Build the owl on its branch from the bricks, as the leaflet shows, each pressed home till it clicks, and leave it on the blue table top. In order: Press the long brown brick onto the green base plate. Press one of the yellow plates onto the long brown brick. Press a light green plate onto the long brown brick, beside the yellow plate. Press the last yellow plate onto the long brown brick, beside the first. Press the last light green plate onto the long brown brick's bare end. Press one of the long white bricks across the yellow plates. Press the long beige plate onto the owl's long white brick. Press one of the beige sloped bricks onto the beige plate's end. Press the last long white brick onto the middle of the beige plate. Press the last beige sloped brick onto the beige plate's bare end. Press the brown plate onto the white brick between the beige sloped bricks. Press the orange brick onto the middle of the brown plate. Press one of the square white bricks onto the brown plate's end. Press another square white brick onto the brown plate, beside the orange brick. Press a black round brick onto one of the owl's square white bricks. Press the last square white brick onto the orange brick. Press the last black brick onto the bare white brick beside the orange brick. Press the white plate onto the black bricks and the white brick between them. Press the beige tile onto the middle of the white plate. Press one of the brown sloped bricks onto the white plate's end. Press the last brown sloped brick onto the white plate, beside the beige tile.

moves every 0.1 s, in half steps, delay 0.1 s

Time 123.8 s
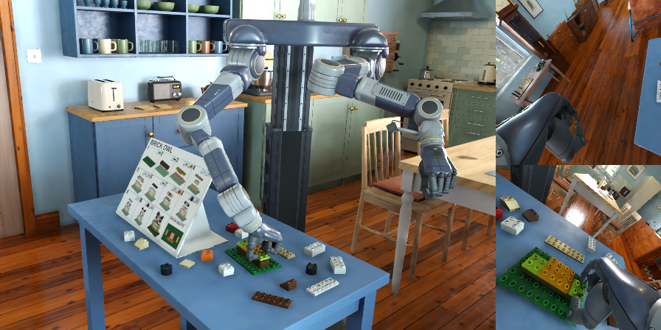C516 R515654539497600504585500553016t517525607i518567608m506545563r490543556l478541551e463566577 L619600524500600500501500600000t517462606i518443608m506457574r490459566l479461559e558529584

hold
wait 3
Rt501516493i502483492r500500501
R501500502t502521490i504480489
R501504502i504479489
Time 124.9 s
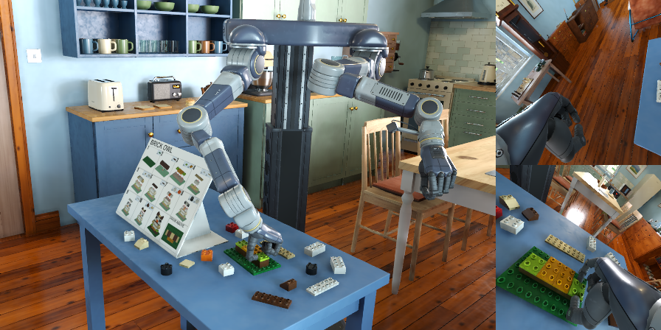C516 R515655539496600503585502553016t519525607i521567608m506545563r490543556l478541551e463566577 L619600524500600500501500600000t517462606i518443608m506457574r490459566l479461559e558529584

R501518502
R501518502
R501516502
R501506502501498497500e506498494
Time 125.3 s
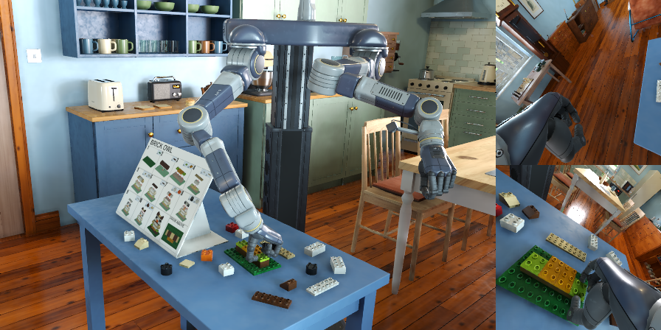C516 R515655539494600502585504553015t518525606i518566606m506545563r490543556l478541551e464566577 L619600524500600500502500600000t517462606i518443608m506457574r490459566l479461559e558529584

R501498502503498494500
R501496502
hold
hold
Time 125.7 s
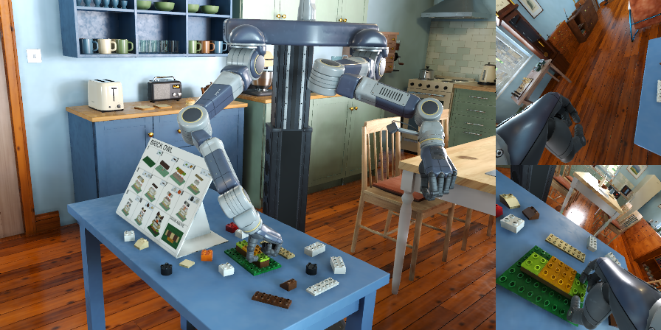C516 R515655539497600503585501553015t518525607i517566607m506545563r490543556l478541551e463566577 L619600524500600500501500600000t517462606i518443608m506457574r490459566l479461559e558529584

hold
Rt501517493i503484493
R501500502t500506498i501494498
Rt500499500i500501500
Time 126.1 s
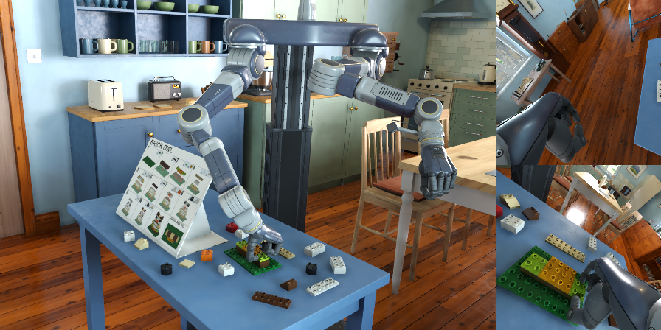C516 R515655539497600503585501553015t518525607i517566607m506545563r490543556l478541551e463566577 L619600524500600500501500600000t517462606i518443608m506457574r490459566l479461559e558529584

R501498502500500500500t500498500i500502500
R501498502t500496500i500502500
R503494501t500495500i500503500
R503480501496498498500
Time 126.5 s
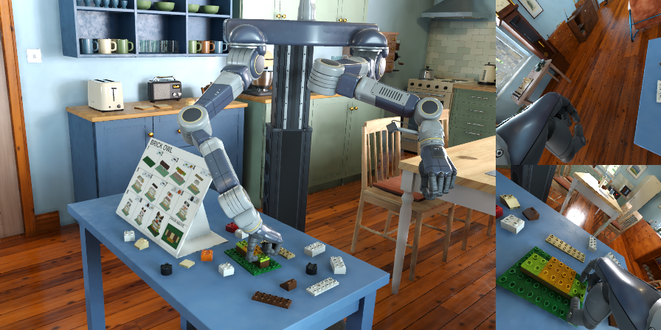C516 R515655539497600503585501553019t517523607i517568608m506545563r490543556l478541551e463566577 L619600524500600500501500600000t517462606i518443608m506457574r490459566l479461559e558529584

R501468502493496492500t499500500i499503500m500499503r500499502l500499501
R501476502m500499507r500499503l500499503
R501490502t499501499m500498507r500498507l501498507
Rm500500506
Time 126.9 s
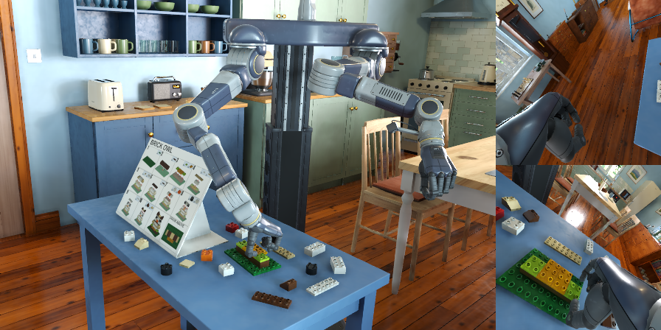C516 R515650538500600500584500555022t517521607i517572608m506544566r490542558l478541552e460564578 L619600524500600500501500600000t517462606i518443608m506457574r490459566l479461559e558529584

Rm500500504r500500504l500500503
Rt501505500i501496500m500501504r500500504l500500503
R502498503i501495500
Ri501495500m500500501
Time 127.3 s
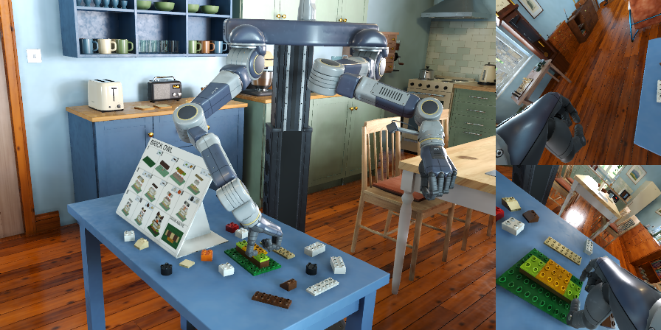C516 R515650538500600501584500555020t517522606i517571608m506543573r490541564l478539558e460564578 L619600524500600500501500600000t517462606i518443608m506457574r490459566l479461559e558529584

Rt500502500i500495500
Rt500502500i500495500
Rt500502500i500495500
Rt501503500i501495500
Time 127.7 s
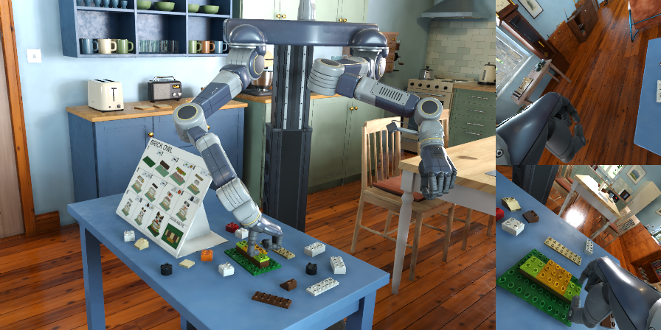C516 R515650538500600501584500555012t517527607i518564608m506543574r490540566l479539560e460564578 L619600524500600500501500600000t517462606i518443608m506457574r490459566l479461559e558529584

Rt500504500i500495500
Rt500504500i501495500
Rt500504500
Rt500504500
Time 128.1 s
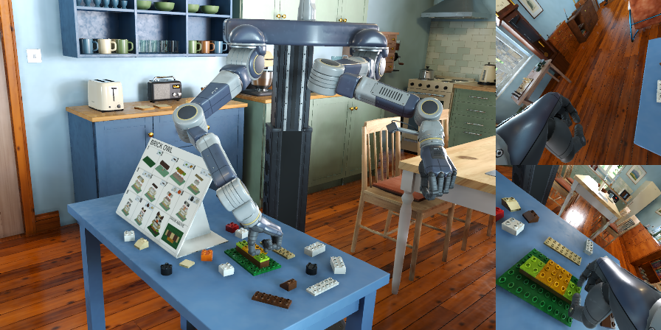C516 R515650538500600501584500555005t517531607i518558608m506543574r490540566l479539560e460564578 L619600524500600500501500600000t517462606i518443608m506457574r490459566l479461559e558529584

Rt500504500
Rt500504500
Rt500500499
Rt500502498i500496498m500500499r500500499l500500499
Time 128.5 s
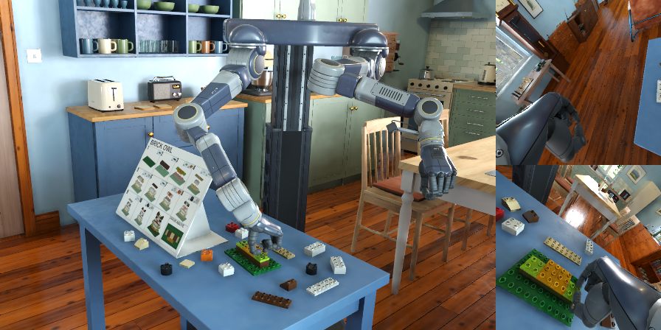C516 R515650538500600501584500555000t518536607i519556608m506543574r490540566l479539560e460564578 L619600524500600500501500600000t517462606i518443608m506457574r490459566l479461559e558529584

Rt500502500i499500500m499500500r499500500l501500500
R501500502t500503499i500497499m500500499r500500499l500500499
R501506502t500501501i500502501m500500501r500500501l500500501
R502514503
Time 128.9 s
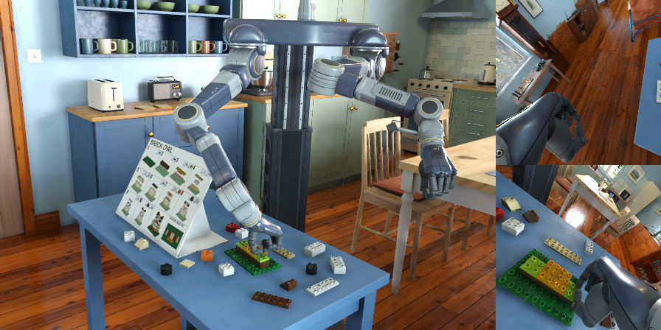C516 R515650538500600501584500555000t518538606i519555607m506543574r490540566l479539559e460564578 L619600524500600500501500600000t517462606i518443608m506457574r490459566l479461559e558529584

R502518503
R501518502
R499522503498500501500l500500499
R499528503
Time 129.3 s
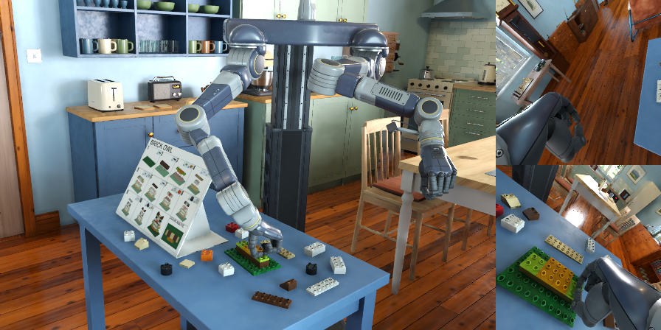C516 R516653538500600501584499555000t518539605i519556607m506543575r490540567l479539560e462566578 L619600524500600500501500600000t517462606i518443608m506457574r490459566l479461559e558528584

R498530501t500500501i499499501m500500499r500500499
R498532501t500504499i500496499m500500497r500500497l501500498
Rt501509497i501491497l501500497
Rt502513495i502488496m500500497r500500497
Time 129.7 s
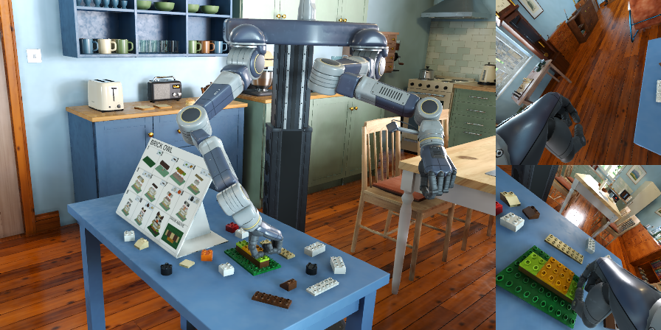C516 R516653539501600500584499555000t517541602i519554603m506543573r490540565l479539559e463567578 L619600525500600500502500600000t517462606i518443608m506457574r490459566l479461559e558529584

Ri502488496m500500497r500500497l501500497
Rm500500497r500500497
Rt502512495m500500497r500500497l500501498
R493530500m500500497r500500497l500500498
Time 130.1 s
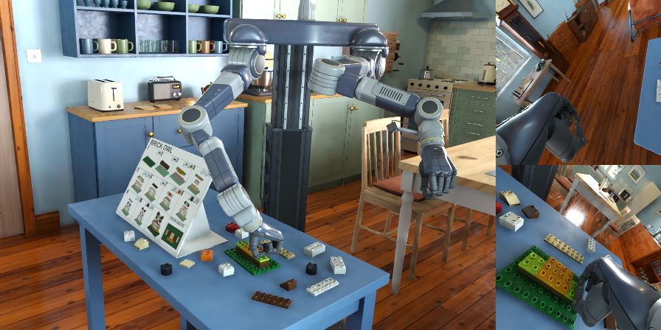C516 R516654539501600500584500555000t518542601i520554602m506543569r490540561l479539555e463567578 L620600525500600500501500600000t517462606i518443608m506457574r490459566l479461559e558529584

R493534500i502488497m500500497l500500498
Rt502511496m500500497r500501497l500501498
R495532499t502512496m500500497
R495518499m500501498l500501499e504500495
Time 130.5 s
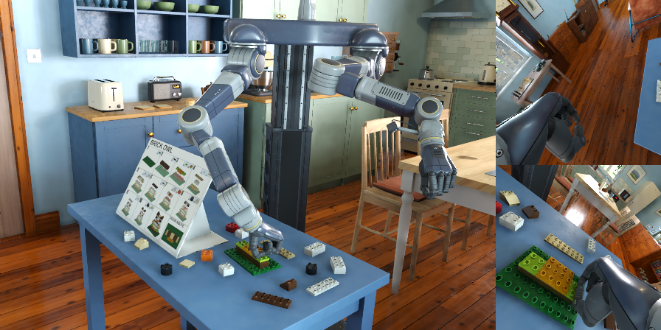C516 R516654539501600500584499555000t517542601i520554602m507543565r490540558l479540552e463567578 L620600525500600500501500600000t517462606i518443608m506457574r490459566l479461559e558529584

R495504499r499501499l500501499e495494496
R495490499e492492498
R496480500t502510495i502489496m500501499r500501499
R499480505t500496502i499504502m500499511r500499509l501498508
